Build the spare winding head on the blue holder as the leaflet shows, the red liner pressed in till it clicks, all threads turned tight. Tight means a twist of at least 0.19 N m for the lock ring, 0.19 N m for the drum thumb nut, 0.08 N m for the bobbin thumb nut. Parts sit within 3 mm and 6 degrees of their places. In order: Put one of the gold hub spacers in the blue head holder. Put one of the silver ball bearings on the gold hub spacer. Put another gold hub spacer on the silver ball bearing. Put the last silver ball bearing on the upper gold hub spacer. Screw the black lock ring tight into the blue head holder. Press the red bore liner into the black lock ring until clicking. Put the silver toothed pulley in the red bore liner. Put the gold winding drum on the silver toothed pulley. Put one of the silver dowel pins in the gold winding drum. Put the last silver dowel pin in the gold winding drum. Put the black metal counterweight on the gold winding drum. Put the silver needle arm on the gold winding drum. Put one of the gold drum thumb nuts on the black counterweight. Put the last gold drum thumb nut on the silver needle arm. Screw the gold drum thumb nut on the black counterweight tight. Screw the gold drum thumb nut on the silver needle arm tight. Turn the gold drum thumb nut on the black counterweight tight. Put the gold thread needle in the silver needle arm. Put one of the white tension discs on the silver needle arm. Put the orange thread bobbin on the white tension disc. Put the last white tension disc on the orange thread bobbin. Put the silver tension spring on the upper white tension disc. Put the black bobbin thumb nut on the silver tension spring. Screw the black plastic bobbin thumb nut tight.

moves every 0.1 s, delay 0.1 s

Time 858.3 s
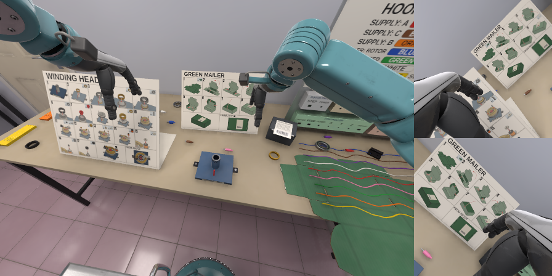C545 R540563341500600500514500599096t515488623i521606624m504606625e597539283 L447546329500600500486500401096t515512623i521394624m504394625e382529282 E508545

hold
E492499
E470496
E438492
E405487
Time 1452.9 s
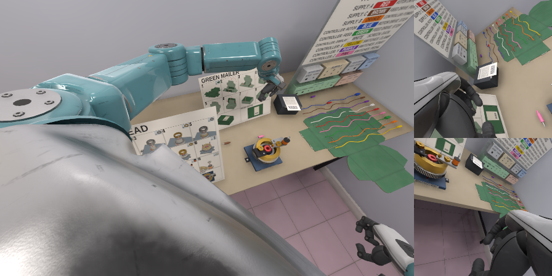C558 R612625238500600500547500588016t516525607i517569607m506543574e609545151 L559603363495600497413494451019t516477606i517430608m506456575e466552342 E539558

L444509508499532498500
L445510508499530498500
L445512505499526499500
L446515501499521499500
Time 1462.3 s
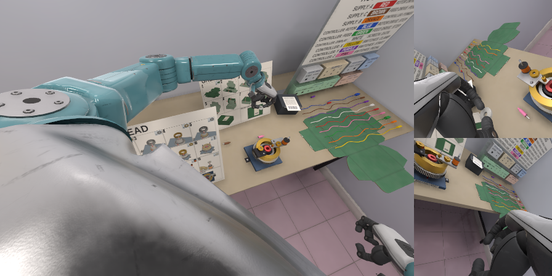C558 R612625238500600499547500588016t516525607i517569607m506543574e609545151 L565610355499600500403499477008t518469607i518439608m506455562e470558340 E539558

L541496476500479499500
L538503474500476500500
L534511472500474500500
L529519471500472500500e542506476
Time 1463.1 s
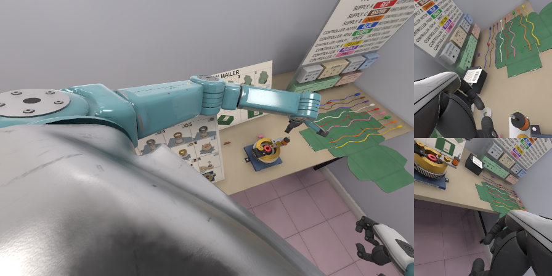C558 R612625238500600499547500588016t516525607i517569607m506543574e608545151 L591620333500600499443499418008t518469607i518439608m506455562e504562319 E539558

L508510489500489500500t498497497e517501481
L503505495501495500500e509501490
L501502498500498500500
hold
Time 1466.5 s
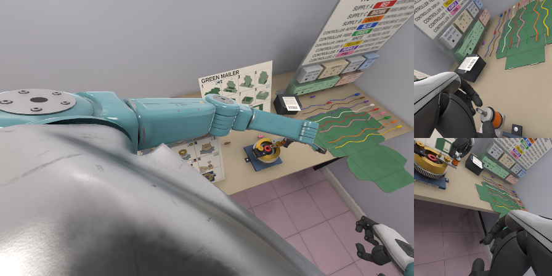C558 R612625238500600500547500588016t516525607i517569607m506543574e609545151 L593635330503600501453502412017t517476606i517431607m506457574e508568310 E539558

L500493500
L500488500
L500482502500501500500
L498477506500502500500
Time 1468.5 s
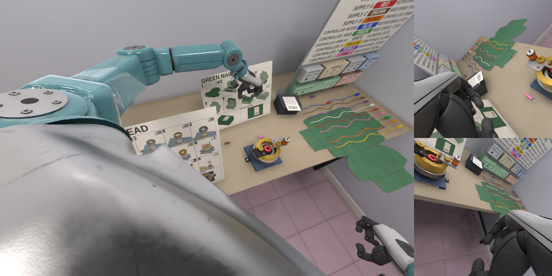C558 R612625238500600500547500588016t516525607i517569607m506543574e609545151 L541607368502600501401502489012t518472606i517434608m506456574e449554343 E539558

L441509502499521501500
L441509502499521501500
L442509502499521501500
L442510502500521502500
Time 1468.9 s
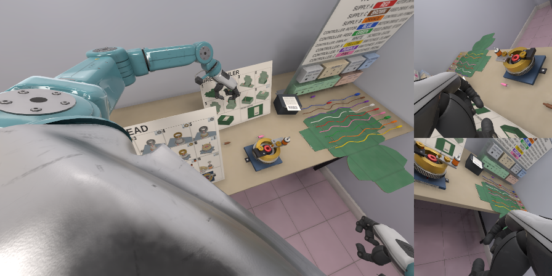C558 R612625238500600500547500588016t516525607i517569607m506543574e609545151 L517610370502600501402502519012t517472606i518434608m506456574e433553340 E539558

L442510501500521502500
L441510501499521501500
L442512499499520501500
L445515495499519501500e482494493
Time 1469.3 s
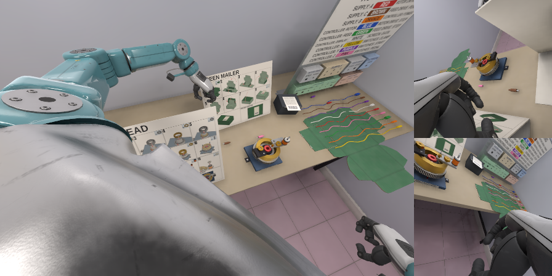C558 R612625238500600500547500588016t516525607i517569607m506543574e609545151 L493614370502600501411501546012t517472606i518434608m506456574e422552336 E539558

L448518489500518502500
L450521484500517501500
L452525479500515501500
L454528477500514501500
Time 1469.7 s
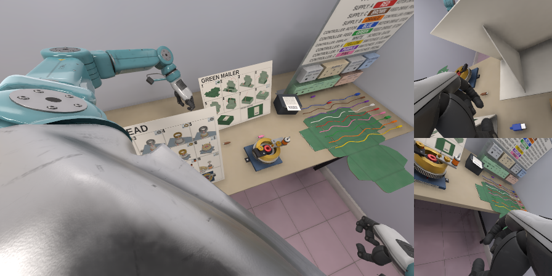C558 R612625238500600500547500588016t516525607i517569607m506543574e609544151 L471622364501600501425500566012t517472606i518434608m506456574e414549332 E539558

L455528476500514501500
L455528475499514501500
L455528475499514501500
L455528476500514501500
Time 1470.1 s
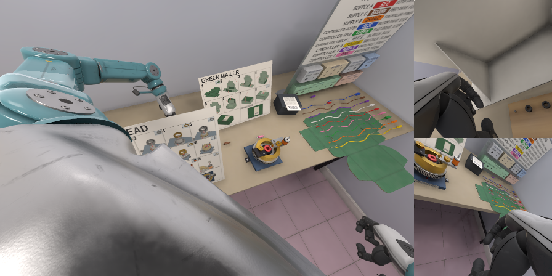C558 R612625238500600500547500588016t516525607i517569607m506543574e609544151 L452634354501600500440500580012t517472606i518434608m506456574e407548328 E539558

L455528476500514501500
L455528475500513500500
L458526477500513500500
L463523479500512501500
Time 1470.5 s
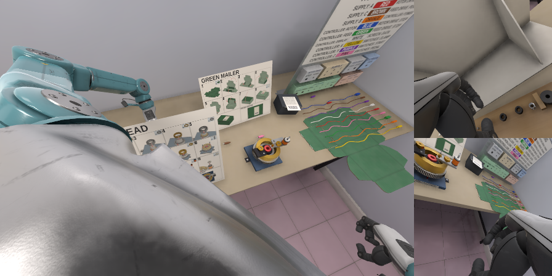C558 R612625238500600500547500588016t516525607i517569607m506543574e609544151 L433646344501600500457500590012t517472606i518434608m506456574e404548325 E539558

L471517484500509501500
L480512489500506501500
L489507494500503500500
hold
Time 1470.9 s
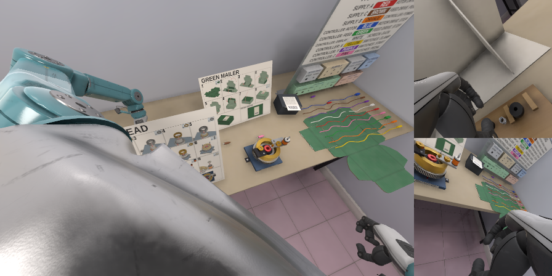C558 R612625238500600500547500588016t516525607i517569607m506543574e609544151 L424652339500600500466500594012t517472606i518434608m506456574e403549323 E539558

L499500500
L500500500
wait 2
L500502500
L500505500
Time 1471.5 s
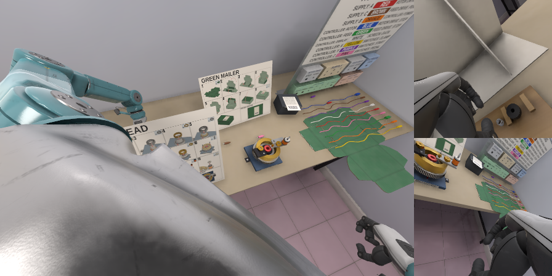C558 R612625238500600500547500588016t516525607i517569607m506543574e609544151 L424652339500600500466500594012t517472606i518434608m506456574e403549323 E539558

L500509500
L501513500
L500515500
L500515500
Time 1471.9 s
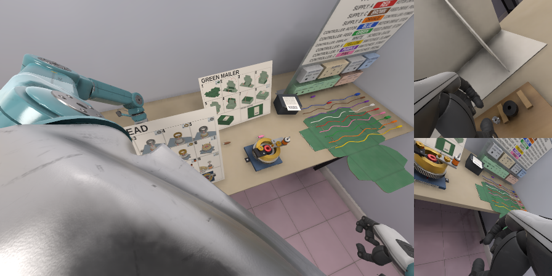C558 R612625238500600500547500588016t516525607i517569607m506543574e609544151 L424657339500600500466500594012t517472606i518434608m506456574e405553324 E539558

L500514500
L500513500500501501500t500498500i500503500e508510503
L500510500i500502500m500500499
L500507501t500496499i500503499m500500497
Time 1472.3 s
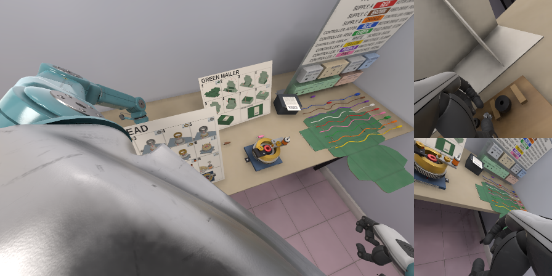C558 R612625238500600500547500588016t516525607i517569607m506543574e609544151 L424662339500600500467500594010t517471606i518436608m506456574e408558324 E539558

Lt500500501i500501500m499500500
Lt500499499i500502499m500500499
Lt500500501i500501501m500500502
Lt500496500i500505500
hold
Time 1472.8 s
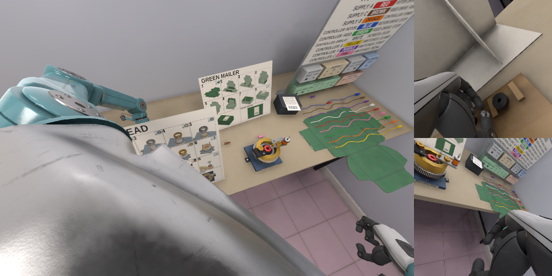C558 R612625238500600500547500588016t516525607i517569607m506543574e609544151 L424663339500600500467500594007t517469606i518438608m506457574e408558324 E539558

Lt500496500i500505500
Lt500497500i500505500
Li500505500
Lt500502499i500501499
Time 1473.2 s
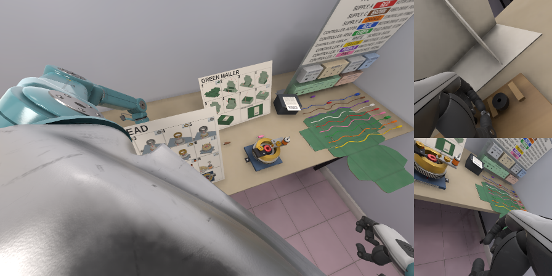C558 R612625238500600500547500588016t516525607i517569607m506543574e609545151 L424663339500600500467500594001t517465607i518443609m506457574e408558325 E539558

Lt501499498i501502498m500500497
hold
Lt501496499i501503499m500500497
Lt500497499m500500497
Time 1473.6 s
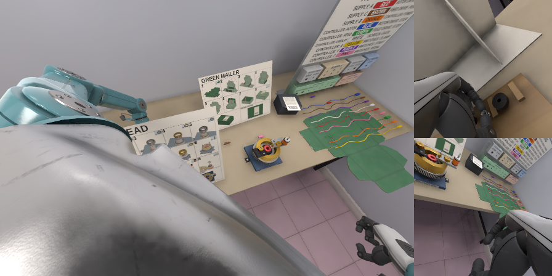C558 R612625238500600500547500588016t516525607i517569607m506543574e609544151 L424663339499600500467500594001t518466606i519443608m506457571e408558324 E539558

Li500504499m500500497
Lt500497499m500500497
Lm500500497
Lm500500497
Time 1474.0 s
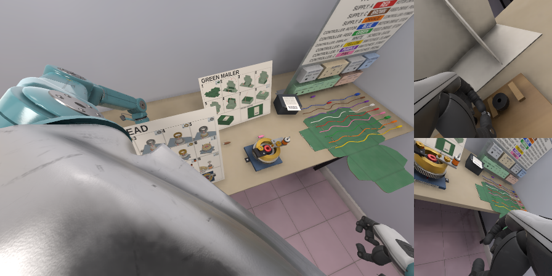C558 R612625238500600500547500588016t516525607i517569607m506543574e609545151 L424663339500600500467500594001t518466606i518444608m506456568e408558325 E539558

L500498500
L501494500m500499498
L502488501500499500500
L503484502
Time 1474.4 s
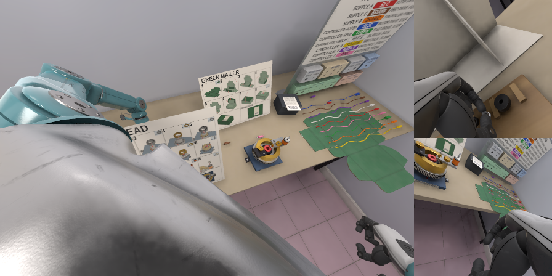C558 R612625238500600500547500588016t516525607i517569607m506543574e609544151 L424661339499600500466500594001t518466606i519444608m506456565e407556324 E539558

L508480505500498500500
L516477509500496499500
L525475514500493499500
L532475517500492500500
